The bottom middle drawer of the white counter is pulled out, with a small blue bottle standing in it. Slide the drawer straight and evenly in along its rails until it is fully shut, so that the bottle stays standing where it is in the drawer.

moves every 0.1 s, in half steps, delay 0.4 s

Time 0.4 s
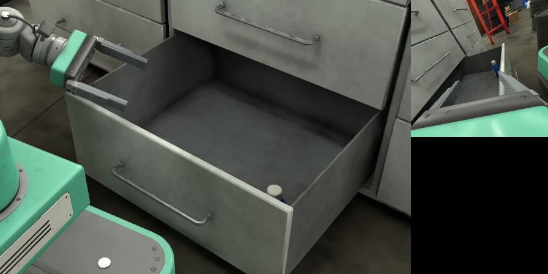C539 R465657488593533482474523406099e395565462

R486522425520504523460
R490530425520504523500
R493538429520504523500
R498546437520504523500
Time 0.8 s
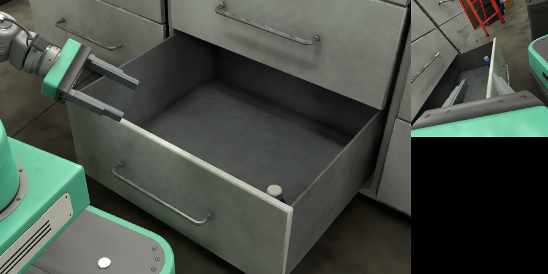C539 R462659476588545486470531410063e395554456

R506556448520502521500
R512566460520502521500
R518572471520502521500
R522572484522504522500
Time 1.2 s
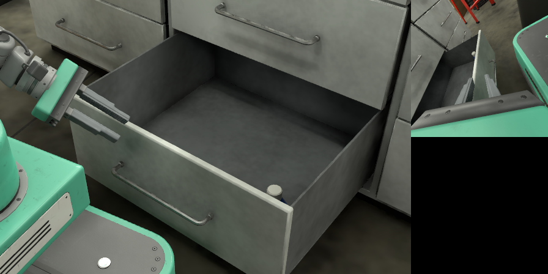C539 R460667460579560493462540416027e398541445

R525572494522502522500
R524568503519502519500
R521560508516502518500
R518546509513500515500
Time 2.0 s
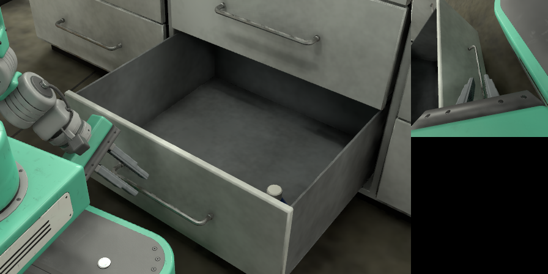C539 R468692454562578508448548429027e412550454

hold
R500500500
R504506501
R511516503
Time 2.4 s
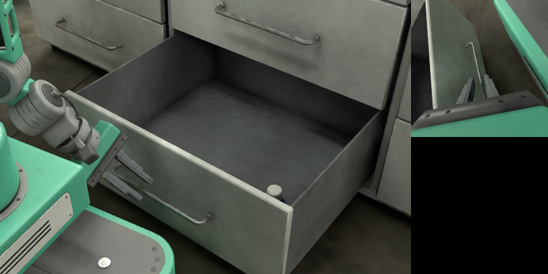C539 R469695455559580510447549431027e416552455

R520528502
R525536504
R524534503
R518524503
hold
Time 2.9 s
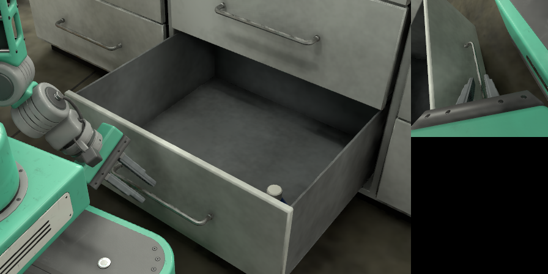C539 R471697455559580510447549431027e418554456

hold
R500500500
R500500500500500500473
hold
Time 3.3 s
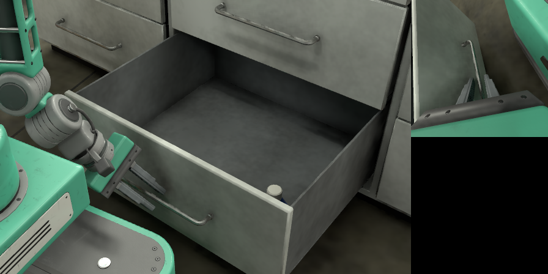C539 R475703456559580510447549431027e423560460

hold
hold
hold
hold
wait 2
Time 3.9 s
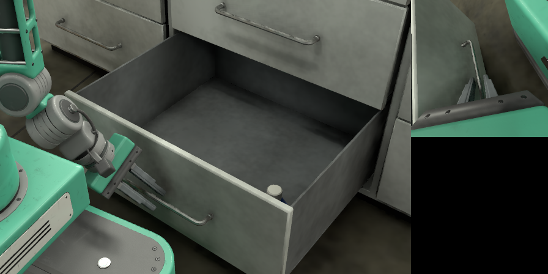C539 R475703456559580510447549431019e423561460

R501500502
R504500505
R511500513
R518500523
R526500534502500499500
R533500542504500499500
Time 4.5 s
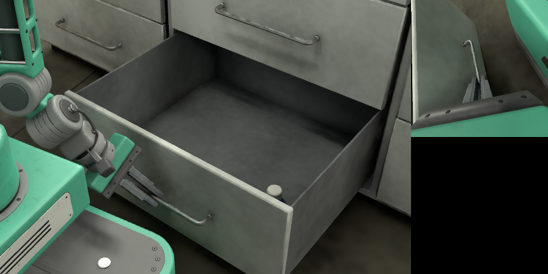C539 R475703456559580510447549431010e423561460

R540500552505500496500
R544500557
R545500559505500496500
R545500561
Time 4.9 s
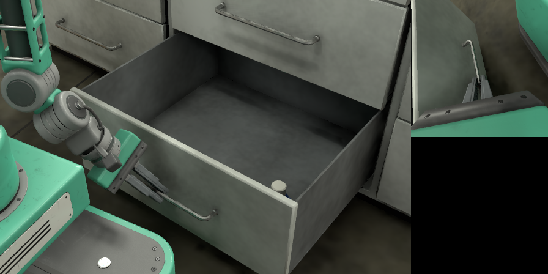C539 R478703460559580510447548431010e426560460

R546500563505500496500
R548500562505500496500
R545500561505500496500
R545500561506500498500
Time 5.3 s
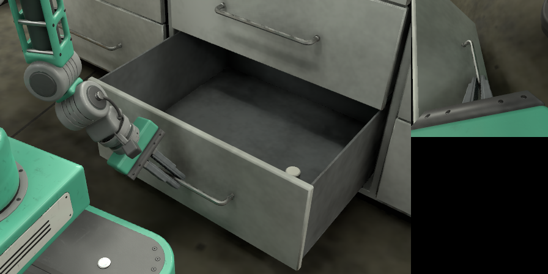C539 R486703471561579512447551432010e433560460

R546500563506500498500
R545500561506500498500
R546500563505500496500
R545500561505500496500
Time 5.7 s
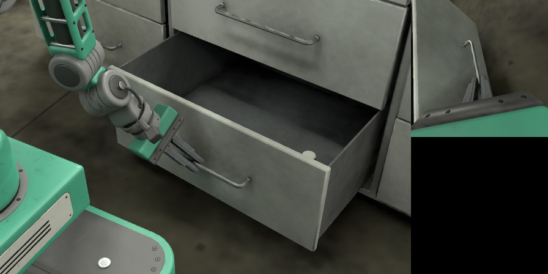C539 R496703483562577513448553433010e438563460

R545500561505500496500
R546500563506498498500
R546500563506498498500
R546500563507498496500
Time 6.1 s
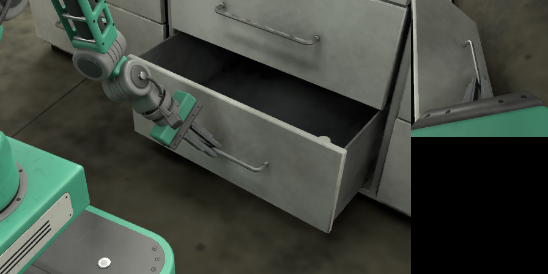C539 R505703495563576515449555434010e442566461

R545500559
R542500558505500496500
R538500551
R531500542506498498500
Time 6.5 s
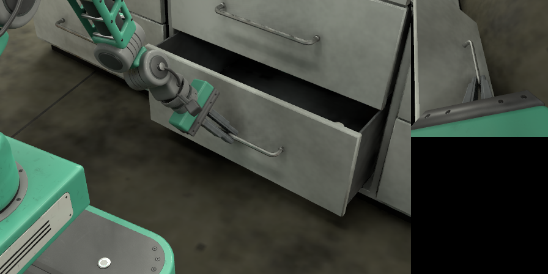C539 R515703508564575516450557435010e446572462

R523500532
R516500524
R513500519
R509500516502500499500
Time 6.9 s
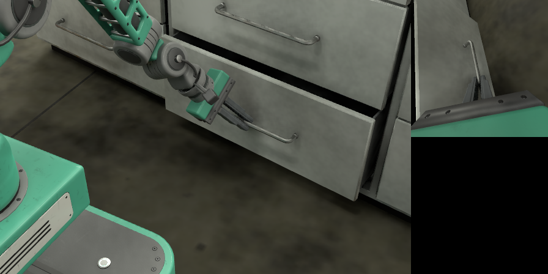C539 R523703519566573518451559436010e449579464

R509500514
R504500507502500499500
R503500508
hold
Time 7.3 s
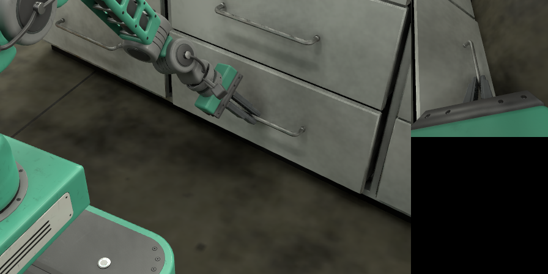C539 R527703524566573519451561437010e450583464

hold
R502498506502498499518
hold
hold
R499498503
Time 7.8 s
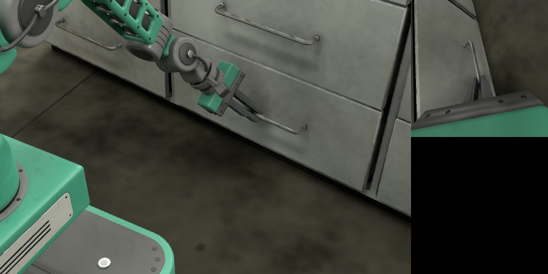C539 R529703526566572519452561437010e450584464

R497498499500500500500
hold
R498498501
R496496499
R491490497
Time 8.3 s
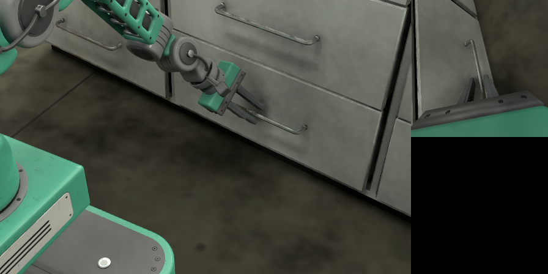C539 R529703526566572520452562437028e450584464

R484482495500500500540
R468468487500500500540
R453456478500500500540
R439444468500500500540
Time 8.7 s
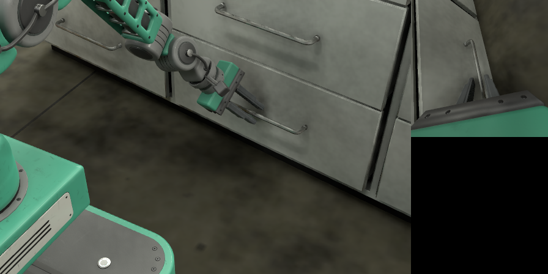C539 R528702526566572520452562437028e450584464

R430444462500500500540
R432450459500502500540
R442462460498502501540
R458474468498502501540
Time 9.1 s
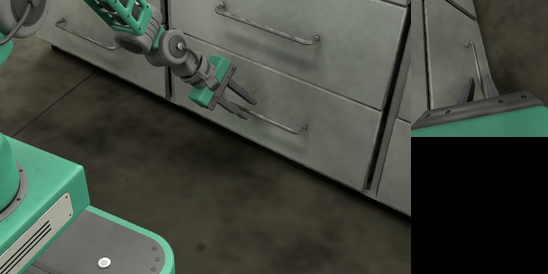C539 R522696524567572520452562438033e447576464

R472484480498500501540
R486494490498500501532
R496498495
hold
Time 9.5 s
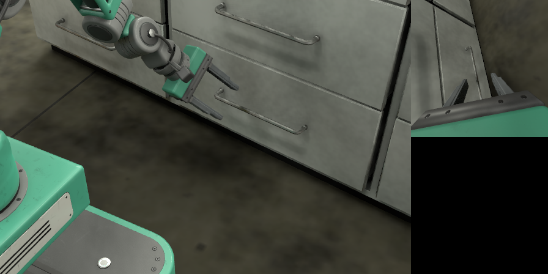C539 R508686515567572520452562438073e438560460

hold
hold
hold
hold
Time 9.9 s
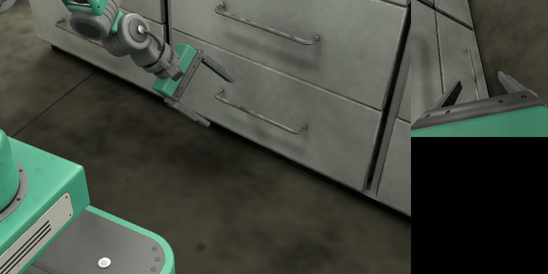C539 R506684513566572520452562437105e437558459

hold
hold
hold
hold
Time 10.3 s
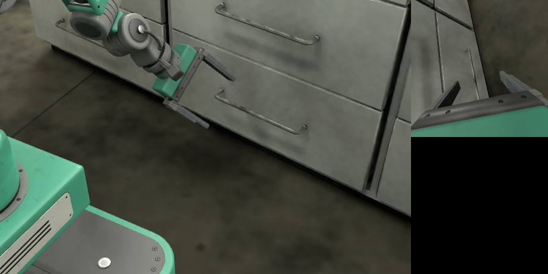C539 R506684513566572520452561437110e437558459

hold
hold
hold
hold
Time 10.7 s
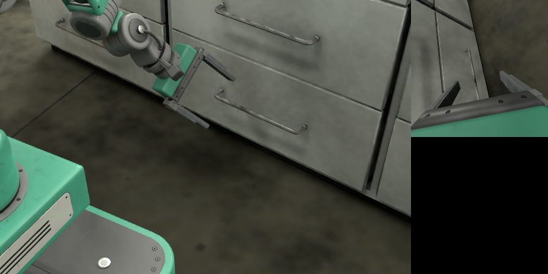C539 R506684513566572520452561437110e437558459

done
